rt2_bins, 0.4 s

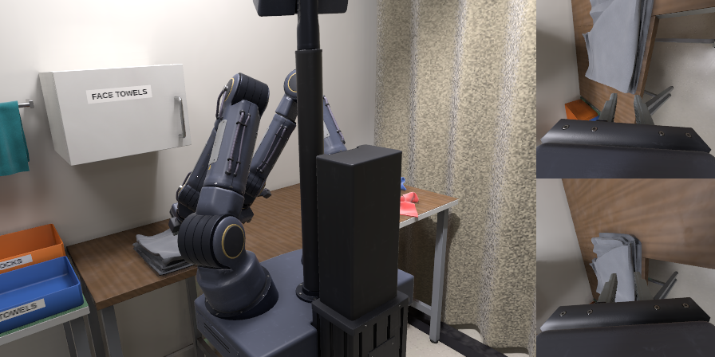R 463 -62 150, 66 1 -75, -75 -1 -66, 30. L 461 117 150, 66 0 -75, -75 -1 -66, 30. Base. Camera -656 548 665, 79 -55 -28, -58 -81 -6

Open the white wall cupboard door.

0 128 128 133 129 131 128 186 127 128 133 128 131 128 186 128 128 128
